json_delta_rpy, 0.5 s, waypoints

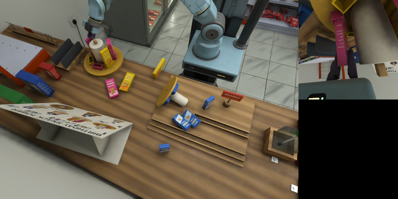R 372 -576 967, 56 -23 -80, 39 92 1, 16. Base. Camera 887 39 1604, -42 -25 -87, -40 92 -7

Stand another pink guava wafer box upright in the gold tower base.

{"arm": {"position": {"x": -0.5, "y": 1.3, "z": -3.4}, "rotation": {"roll": -1.0, "pitch": -0.2, "yaw": 0.0}, "grip": 0.00}, "base": {"forward": 0.0, "left": 0.1, "turn_left": 0.0}}
